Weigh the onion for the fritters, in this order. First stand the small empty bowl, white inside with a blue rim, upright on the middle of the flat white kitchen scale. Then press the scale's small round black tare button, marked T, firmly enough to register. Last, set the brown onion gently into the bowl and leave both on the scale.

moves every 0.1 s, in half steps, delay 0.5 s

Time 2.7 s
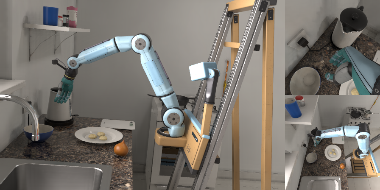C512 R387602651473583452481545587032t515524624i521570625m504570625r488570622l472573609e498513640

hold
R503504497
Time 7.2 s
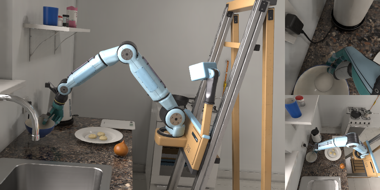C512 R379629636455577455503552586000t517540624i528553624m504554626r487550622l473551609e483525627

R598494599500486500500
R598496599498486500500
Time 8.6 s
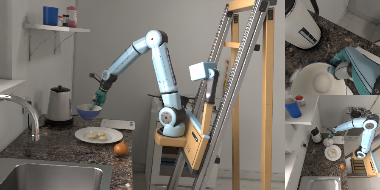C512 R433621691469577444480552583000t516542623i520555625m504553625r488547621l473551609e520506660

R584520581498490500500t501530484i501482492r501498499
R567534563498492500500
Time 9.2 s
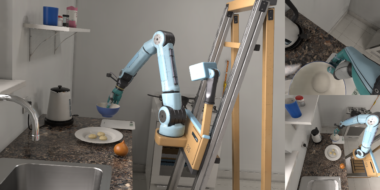C512 R457622716476577441470552580000t517542623i520555625m505553625r488547620l473551609e531507671

hold
hold
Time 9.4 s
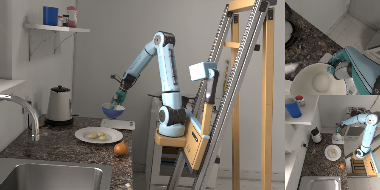C512 R462625721477576440468553579000t517541623i525554625m505553626r488548621l473551609e532508676

hold
Ri499482491r501497499
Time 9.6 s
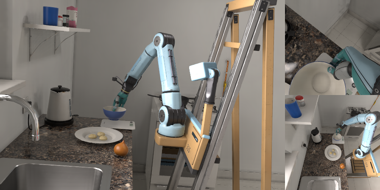C512 R464629723477576440468553579000t516542623i517555625m505553625r488547620l473551609e532509680

hold
hold
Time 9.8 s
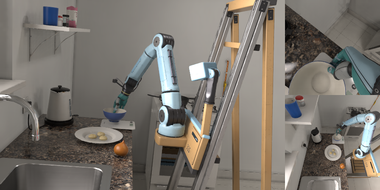C512 R465632724477576440468553579000t516542623i519555625m505553625r488547620l473551609e531510682

hold
R501498496
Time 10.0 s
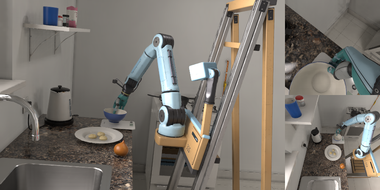C512 R465632724477577440468553579000t516542623i521555625m505553626r488548621l473551609e531511683

hold
hold
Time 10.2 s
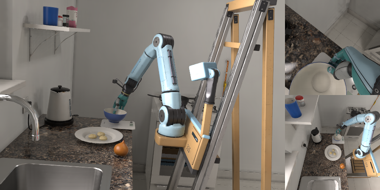C512 R465632724477577440468553579000t517541623i523554625m505553626r488548621l473551609e531511683

hold
hold
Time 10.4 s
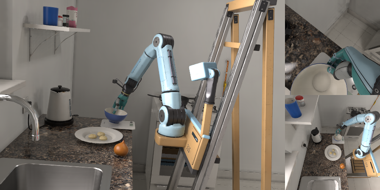C512 R465632724477577440468553579000t517541623i525553624m505553626r488549621l473551609e531511683

R504498501i494482491r501495497
R505502503
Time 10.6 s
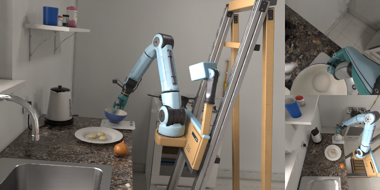C512 R465633724477577440468553579000t517541623i525553624m505553626r488549621l473551609e531511683

R507506504
R507508504i497482491m500488493r500497498
R507510504
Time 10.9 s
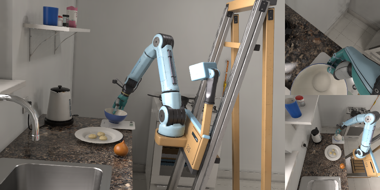C512 R465633723477577440468553579000t517541623i525553624m505553626r488549621l473551609e531511683

R505510503i498483492
R504510501t502530484i502484493
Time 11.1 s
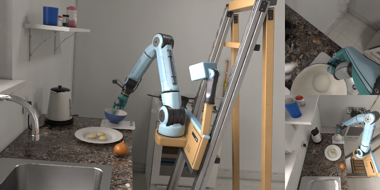C512 R465633724477577440468553579000t517541623i524553624m505553626r488548621l473551609e531511683

R502512499
R502512499
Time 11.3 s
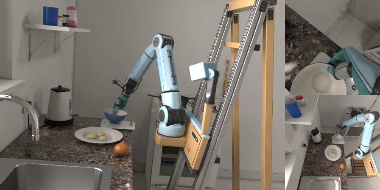C512 R465634724477577440468553579000t517541623i522554625m505553626r488548621l473551609e531511683

R502512499i498482492
R502494499t500530484r500499500
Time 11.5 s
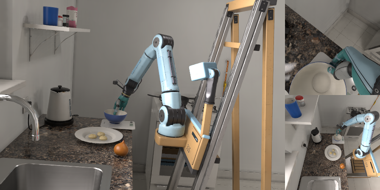C512 R466635725477577440468553579000t516541623i517554624m506553625r488547620l473551609e531512684

hold
hold
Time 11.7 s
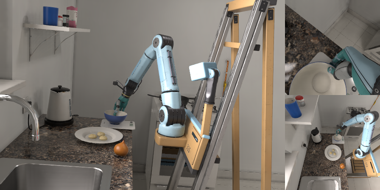C512 R466636725477577440468553579000t516541623i520554625m506553625r488548620l473551609e531512685

hold
hold
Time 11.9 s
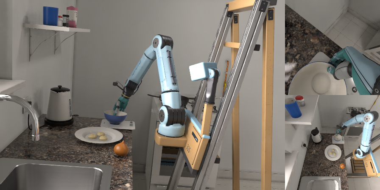C512 R466637725477576440468553579000t518541623i523554625m506552625r488547620l473551609e531512686

hold
R501498496501500502500t500517493i502490496m499494497
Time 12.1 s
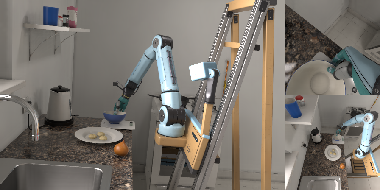C512 R466637725477576439468553579000t516542623i518555625m506552625r488546619l473551609e531513687

Rt500502500i500499500m500499500
R502498499500500500500t500499500i499500500m500501500r500501500l500501500
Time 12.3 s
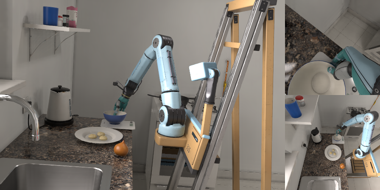C512 R466636725477576440468553579000t516542623i518555625m506552625r488546620l473551609e531512686

Ri499501500
R500500498t500501499i499501500m501501500r500502500l500502500
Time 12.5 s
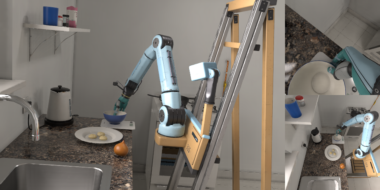C512 R466636725477577440468553579000t516542623i518555625m506552625r488546620l473551609e531512686

Rt500501499i500502500m501501500r500502500l500502500
Rt500497499i499505500m501504500r500505500l500505500
